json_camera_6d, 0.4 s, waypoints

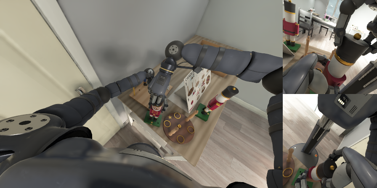R 86 25 468, 1 56 83, -53 71 -47, 46, tips 15 15 124, 24 77 125, 7 76 125, -10 40 60, -21 40 55. L 90 87 569, -28 96 2, -94 -28 19, 59, tips 16 -9 125, 24 -83 125, 7 -83 125, -11 -42 56, -22 -42 51. Base. Head 17 56. Camera 698, 0 -56 -83
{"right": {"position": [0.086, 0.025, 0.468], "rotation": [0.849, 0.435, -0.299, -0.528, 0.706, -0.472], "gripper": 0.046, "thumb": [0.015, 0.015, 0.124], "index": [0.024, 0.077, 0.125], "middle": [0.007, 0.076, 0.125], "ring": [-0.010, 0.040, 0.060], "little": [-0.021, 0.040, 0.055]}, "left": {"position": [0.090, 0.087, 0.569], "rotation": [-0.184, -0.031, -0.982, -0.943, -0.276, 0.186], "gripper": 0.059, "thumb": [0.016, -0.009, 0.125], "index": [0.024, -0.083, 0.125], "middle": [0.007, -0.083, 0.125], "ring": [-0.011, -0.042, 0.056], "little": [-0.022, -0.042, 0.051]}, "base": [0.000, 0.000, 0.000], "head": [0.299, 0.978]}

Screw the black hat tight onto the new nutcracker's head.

{"right": {"position": [0.086, 0.026, 0.468], "rotation": [0.136, 0.824, -0.550, -0.991, 0.114, -0.074], "gripper": 0.032, "thumb": [0.016, 0.024, 0.123], "index": [0.023, 0.072, 0.125], "middle": [0.007, 0.072, 0.124], "ring": [-0.010, 0.041, 0.058], "little": [-0.021, 0.041, 0.053]}, "left": {"position": [0.089, 0.088, 0.569], "rotation": [-0.184, -0.031, -0.982, -0.943, -0.275, 0.185], "gripper": 0.044, "thumb": [0.016, -0.040, 0.119], "index": [0.023, -0.067, 0.123], "middle": [0.006, -0.069, 0.122], "ring": [-0.011, -0.043, 0.056], "little": [-0.022, -0.042, 0.051]}, "base": [0.000, 0.000, 0.000], "head": [0.299, 0.978]}
